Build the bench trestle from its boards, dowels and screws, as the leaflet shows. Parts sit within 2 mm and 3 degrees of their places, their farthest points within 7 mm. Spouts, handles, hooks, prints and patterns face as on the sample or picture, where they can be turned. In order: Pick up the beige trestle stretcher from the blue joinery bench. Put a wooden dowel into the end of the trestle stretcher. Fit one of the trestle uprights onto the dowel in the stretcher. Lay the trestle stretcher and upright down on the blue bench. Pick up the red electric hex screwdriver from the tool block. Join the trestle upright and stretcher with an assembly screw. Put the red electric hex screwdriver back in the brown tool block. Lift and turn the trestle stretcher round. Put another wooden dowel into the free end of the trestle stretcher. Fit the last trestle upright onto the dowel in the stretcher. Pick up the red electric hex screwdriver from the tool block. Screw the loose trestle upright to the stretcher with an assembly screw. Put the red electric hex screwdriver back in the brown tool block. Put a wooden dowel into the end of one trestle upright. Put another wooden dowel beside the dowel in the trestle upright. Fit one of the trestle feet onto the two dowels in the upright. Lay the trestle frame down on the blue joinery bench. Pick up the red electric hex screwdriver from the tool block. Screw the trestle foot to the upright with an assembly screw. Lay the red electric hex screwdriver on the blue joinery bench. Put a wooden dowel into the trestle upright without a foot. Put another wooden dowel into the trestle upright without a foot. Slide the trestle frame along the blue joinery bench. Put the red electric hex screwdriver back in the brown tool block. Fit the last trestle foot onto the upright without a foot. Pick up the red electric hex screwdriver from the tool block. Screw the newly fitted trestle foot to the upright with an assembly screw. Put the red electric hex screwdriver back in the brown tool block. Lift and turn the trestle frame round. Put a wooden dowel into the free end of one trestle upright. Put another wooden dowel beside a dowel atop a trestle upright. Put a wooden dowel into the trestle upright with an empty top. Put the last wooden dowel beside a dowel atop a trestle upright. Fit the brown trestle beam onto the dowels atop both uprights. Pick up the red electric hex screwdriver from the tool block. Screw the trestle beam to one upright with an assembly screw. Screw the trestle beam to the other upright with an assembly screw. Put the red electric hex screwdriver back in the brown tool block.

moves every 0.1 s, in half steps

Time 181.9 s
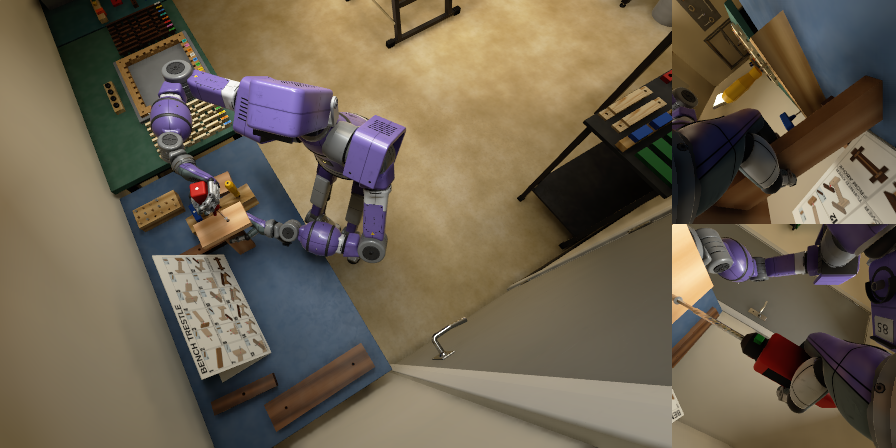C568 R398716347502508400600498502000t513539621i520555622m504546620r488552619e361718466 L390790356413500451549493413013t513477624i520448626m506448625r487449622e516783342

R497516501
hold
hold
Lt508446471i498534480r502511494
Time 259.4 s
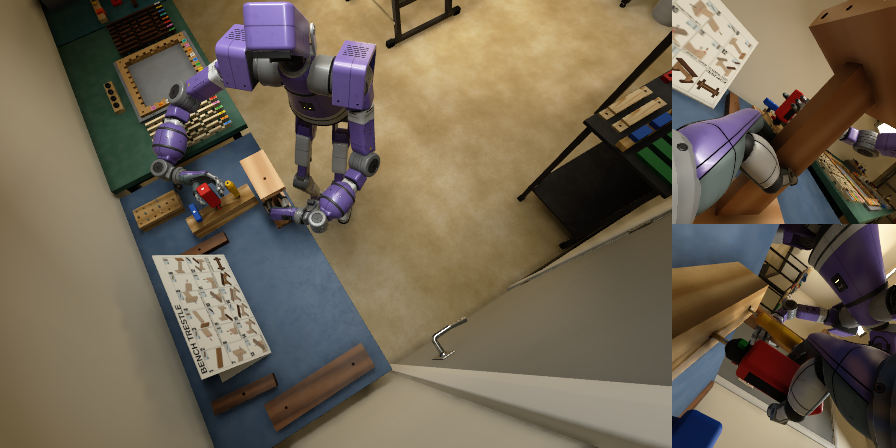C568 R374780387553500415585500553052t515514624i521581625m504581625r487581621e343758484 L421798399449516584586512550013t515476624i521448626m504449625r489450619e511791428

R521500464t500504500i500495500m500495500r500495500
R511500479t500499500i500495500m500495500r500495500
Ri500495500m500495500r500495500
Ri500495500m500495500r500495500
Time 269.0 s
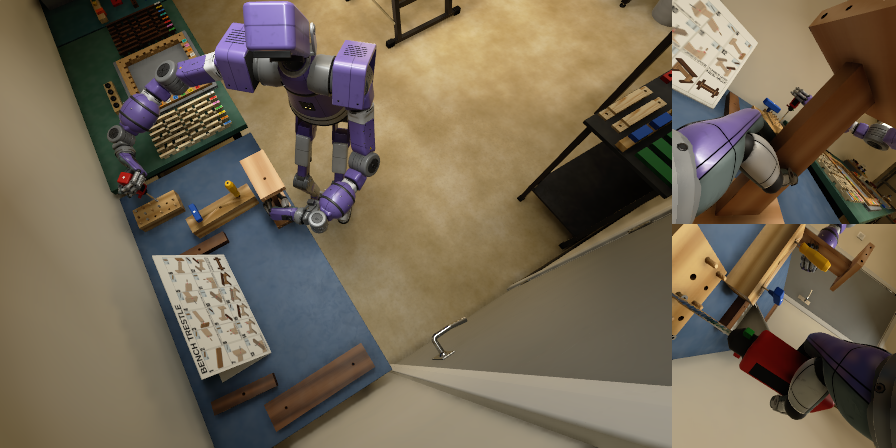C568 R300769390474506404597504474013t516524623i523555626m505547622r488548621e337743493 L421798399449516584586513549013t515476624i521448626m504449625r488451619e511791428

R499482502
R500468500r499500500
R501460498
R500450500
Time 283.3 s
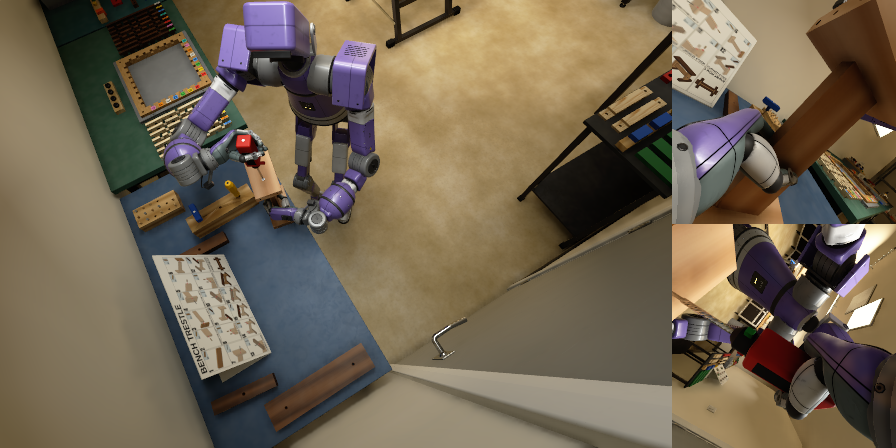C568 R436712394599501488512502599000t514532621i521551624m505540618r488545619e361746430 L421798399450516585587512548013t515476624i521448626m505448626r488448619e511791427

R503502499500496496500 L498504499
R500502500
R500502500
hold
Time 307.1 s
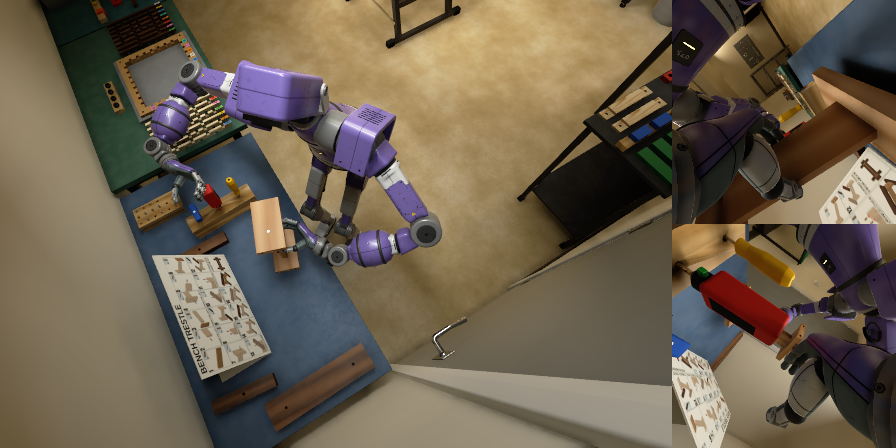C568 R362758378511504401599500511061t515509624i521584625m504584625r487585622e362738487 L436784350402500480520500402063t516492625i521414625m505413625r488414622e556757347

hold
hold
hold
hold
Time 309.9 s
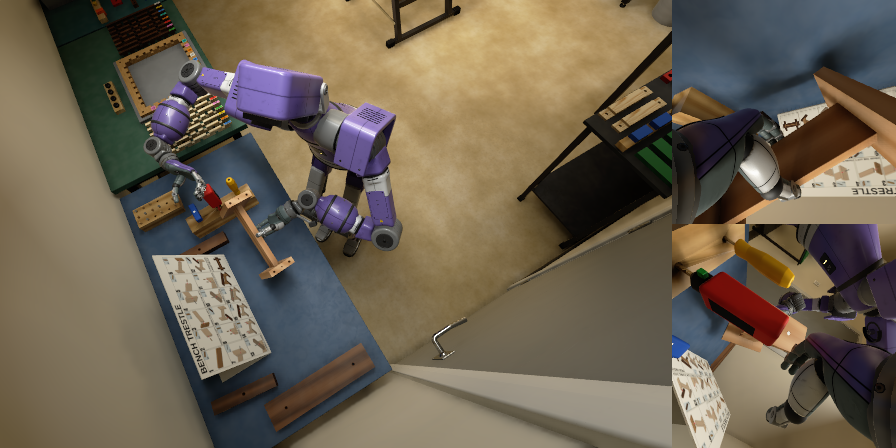C568 R362758378511504401599500511061t515509624i521584625m504584625r487585622e362738487 L417782351426476437542410485063t514491624i521413625m504412625r488412621e527780351

L490508502490488468500
L490508502490488468500
L493508501492488468500
L495508502492490468500
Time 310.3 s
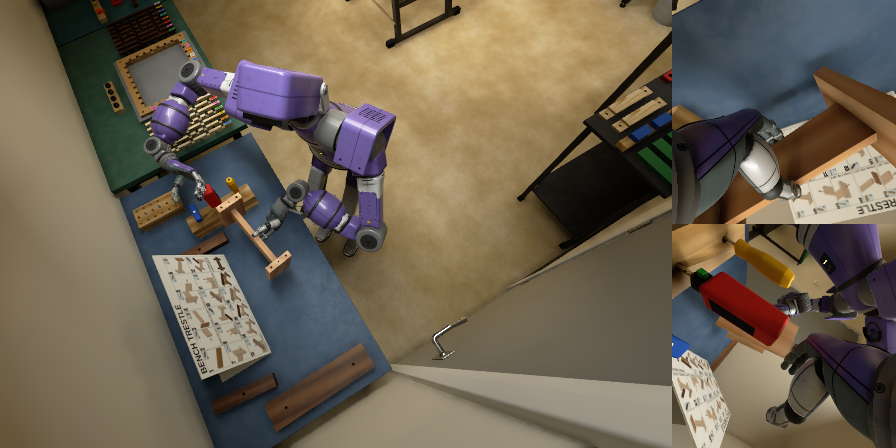C568 R362758378511504401599500511061t515509624i521584625m504584625r487585622e362738487 L415785352428489432519402495063t514491624i521413625m504412625r487412621e514782352

L495516502494490469500
L495524502494492472500
L497532501496494482500t504452485m500518497r500509500
L500534500
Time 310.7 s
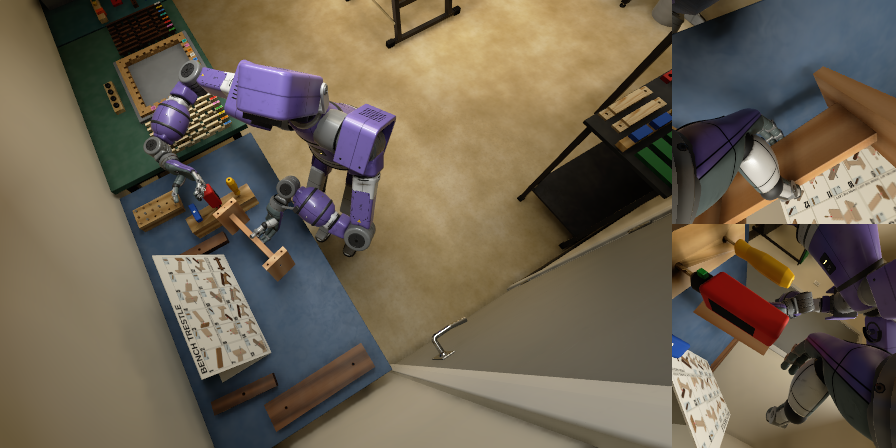C568 R362758378511504401599500511061t515509624i521584625m504584625r487585622e362738487 L414791352431500428500400500063t514491624i521413625m504412625r487412621e506783353

L503524499
hold
hold
hold
hold
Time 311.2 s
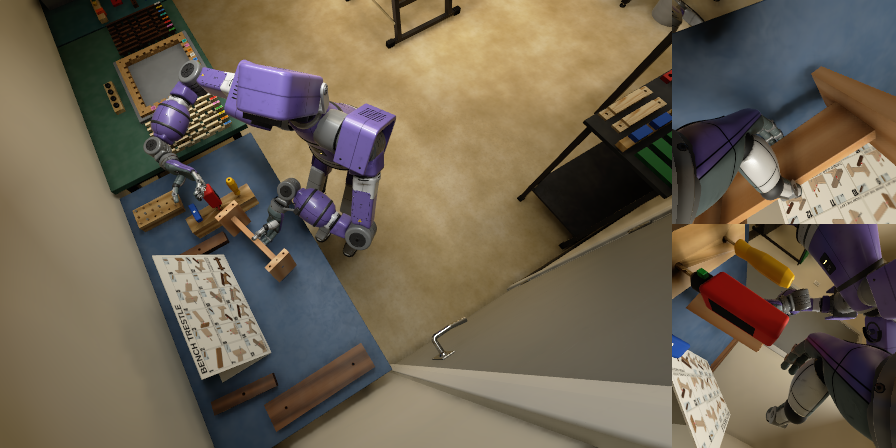C568 R362758378511504401599500512061t515509624i521584625m504584625r487585622e362738487 L415794352431500428500400500063t515490624i521412625m504412625r487412621e507784354

hold
L499496502
hold
L499496502
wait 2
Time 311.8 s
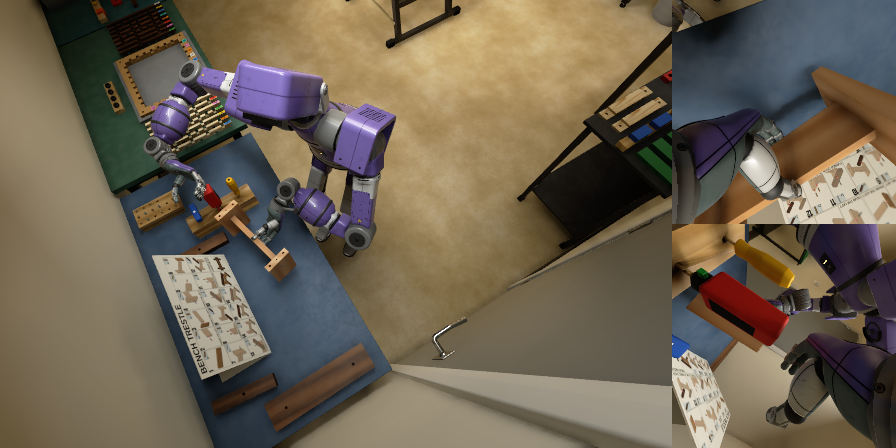C568 R362758378511504401599500512061t515509624i521584625m504584625r487585622e362738487 L415794352431500428500400500063t515490624i521412625m504412625r487412621e506784354

L502516501
L503534499498502499500
L503540499
L501532498
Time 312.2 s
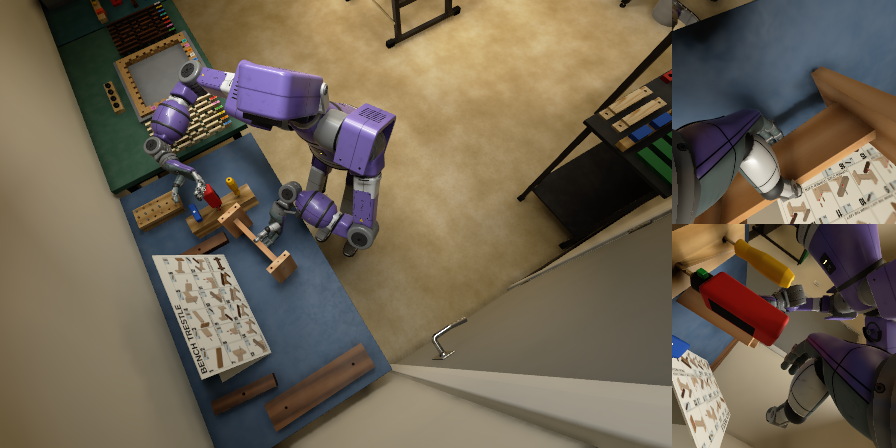C568 R362758378511504401599500511061t515509624i521584625m504584625r487585622e362738487 L415800352430500428499400501063t515490624i521412625m504412625r487412621e509784355

L500524500501500498500
L500518500
L499508502500500500500
hold
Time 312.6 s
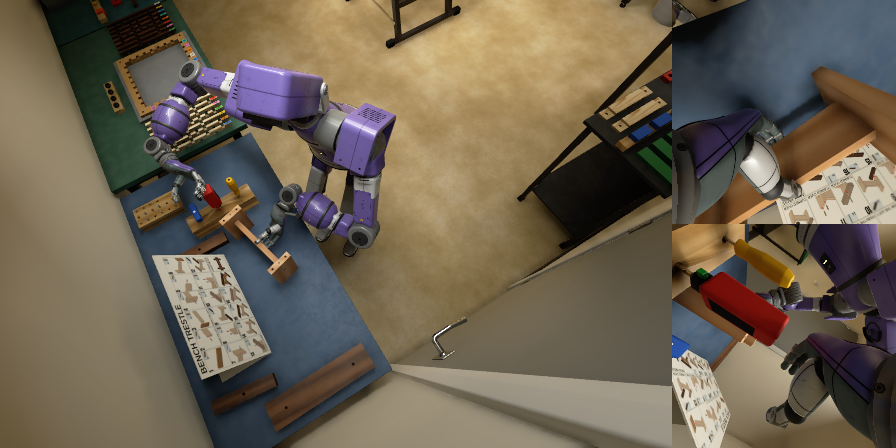C568 R362758378511504401599500512061t515509624i521584625m504584625r487585622e362738487 L415804352431500428499400501063t515491624i521413625m504412625r487412622e509785356

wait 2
Rt500498501i499503501m500495499r500499500
Rt500492501i497510501m500479490r500484495
Rt500485500i495517499m501466472r501462478
Rt500483499i495517498m502467457r502460459
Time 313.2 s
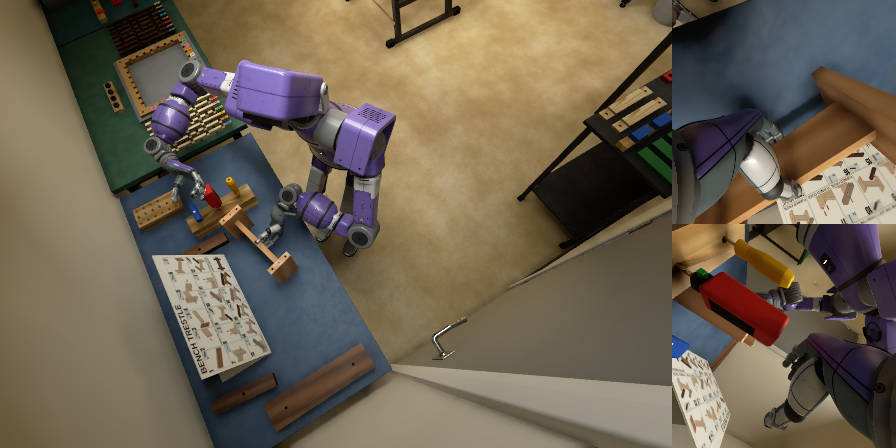C568 R362758378511504401599500511063t515501625i518595626m505562613r487566615e362738487 L415804352431500428499400501063t515491624i521413625m504412625r487412622e509785356

Rt500487498m501481465r503474452
Rr502492467
Rm501498493
Rm501500495r500500496
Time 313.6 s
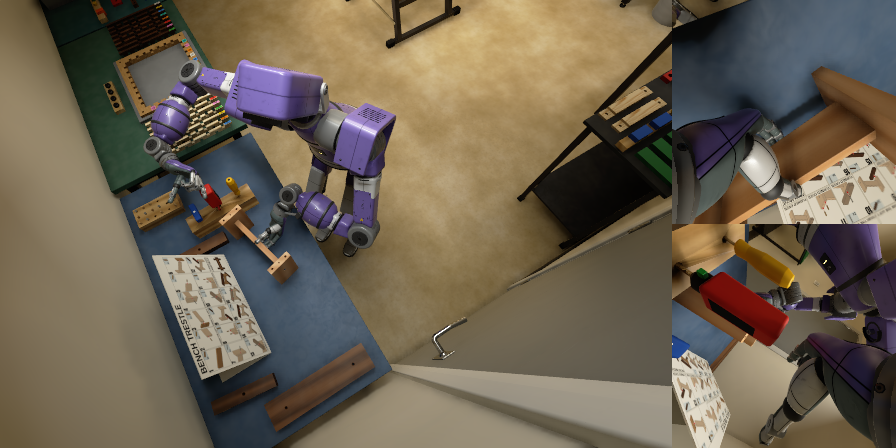C568 R362758378511504401599500512071t515488623i515605624m506543578r490540567e362738487 L415804352430500428499400501063t515491624i521413625m504412625r487412622e509785356

hold
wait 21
Lt502452485
hold
R494502499498502499500t500508502i500491502
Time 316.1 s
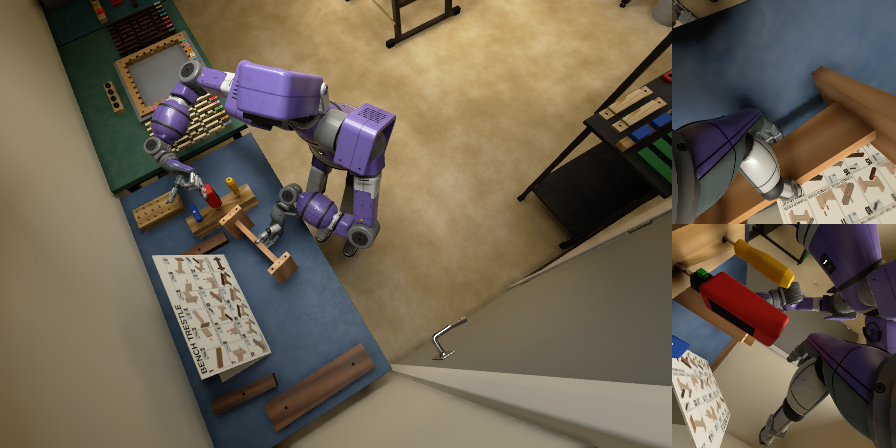C568 R362758378511504401599500511071t515488623i515605624m507544575r490540566e362738487 L415804352431500428499400501063t515491624i521413625m504412625r487412622e509785356

R478510495497506496500t500514502i500485502
R457518491495510493500t500515501i500484501
R438526490490518488500t500511500i500489500
R429530489490526485500t500508500i500490500
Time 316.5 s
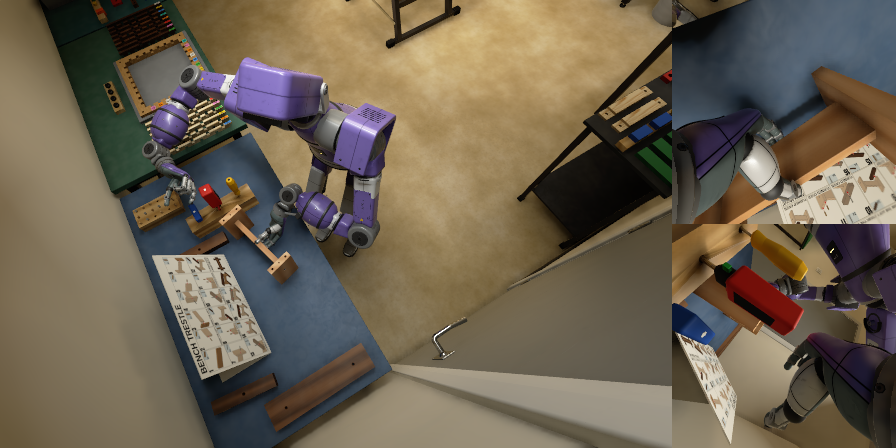C568 R354762377504499400600495504047t515504625i515588625m507544575r490540566e362741485 L415804352431500428499400501063t515491624i521413625m504412625r487412622e509785356

R434530492491530482500t500511500i500488500
R448522495492530480500t500511500i500489500
R457520500495532479500t500509500i500488500
R467516503496532482500t500509500i500488500
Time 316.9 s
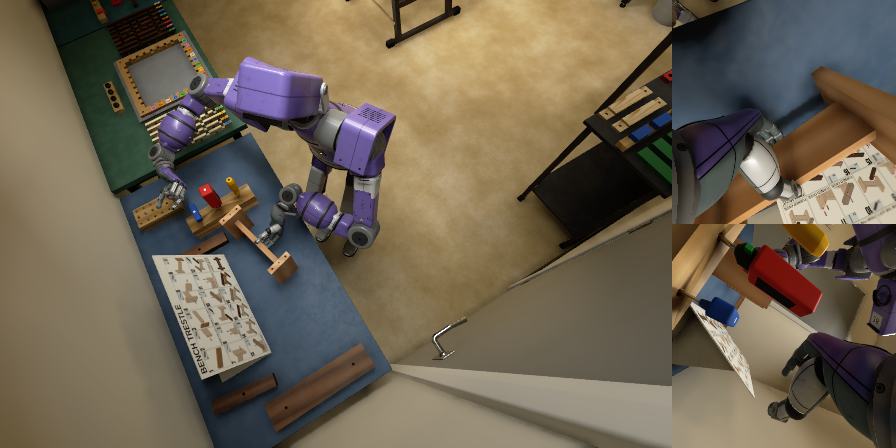C568 R340767376478495403596479480027t515516625i515572626m507544575r490540566e365751484 L415804352430500428499400501063t515491624i521413625m504412625r487412622e509785356

R476516503498532483500t500509500i500488500
R482516504499532481500t500510500i500494500
R486514504500534479500t500508500
R488512505501532480500t501506498i501492498m500500499r500500499
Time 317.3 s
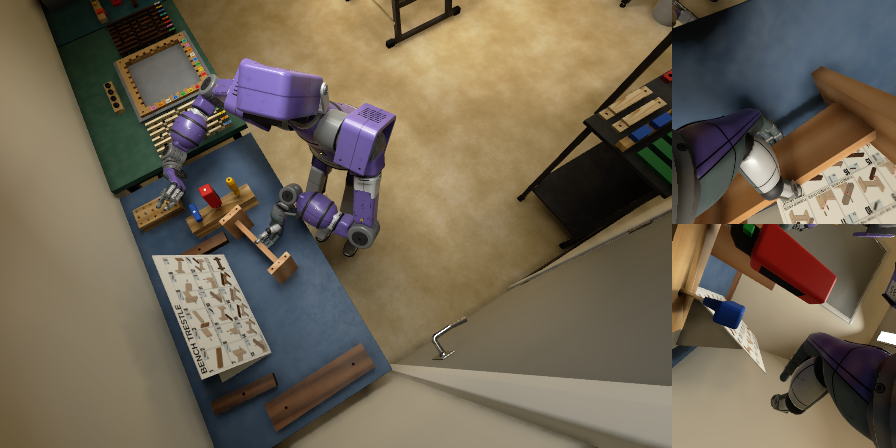C568 R335770377455499411584466458012t515527625i515564626m507544575r490540566e372757489 L415804352431500428499400501063t515491624i521413625m504412625r487412622e509785356

R491512504505530482500t500503500i500498500m499500500r501500500
R494514503508530481500t500503499i500497499
R495514504509530478500t501509498i501493498m500500498r500500498
R495510504512526477500t500502500i500502500m501500500r499500500
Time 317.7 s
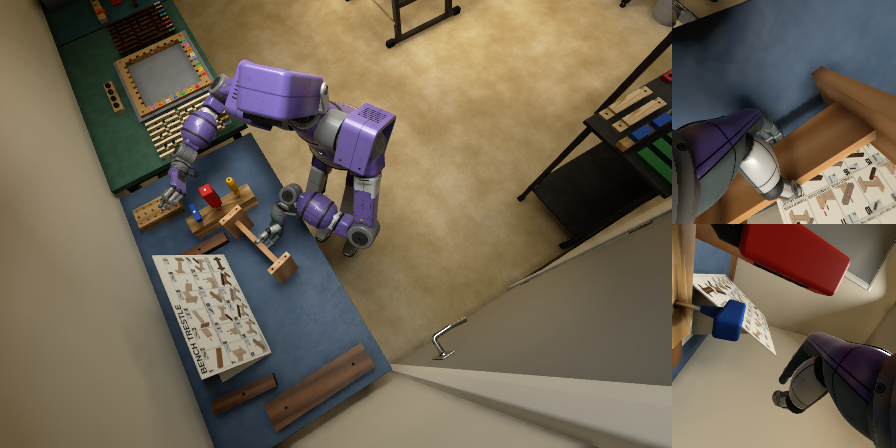C568 R333774378437512423567458439002t516533623i516557624m506544573r490540565e379761493 L415804352431500428499400501063t515491624i521413625m504412625r487412622e509785356

R496510503514526478500t500503499i500498499m500500499r499500500
R498512504514526478500t499497501i499506501m500500501r500500501
R498512504514526478500i499503501
R496512503514526478500
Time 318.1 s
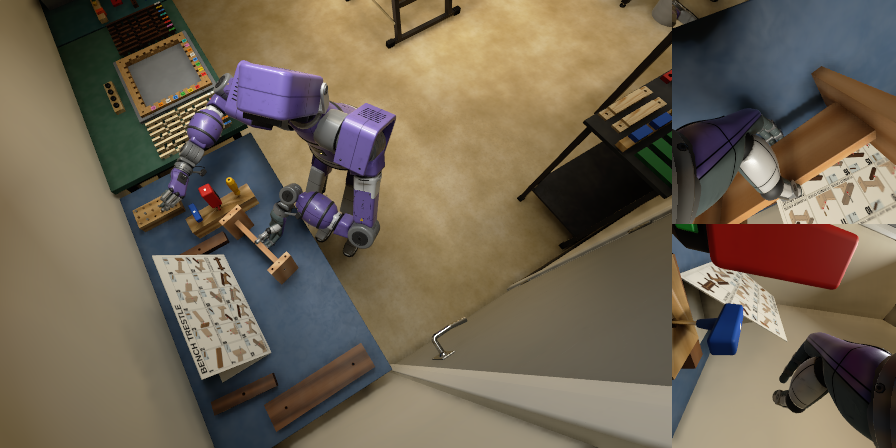C568 R331777379428531438546456423006t515532624i515561625m506544574r490540566e383763495 L415804352431500428499400501063t515491624i521413625m504412625r487412622e509785356

R496512503514526478500
R496512503514526478500
R496512503516526479500
R495512502517524477500
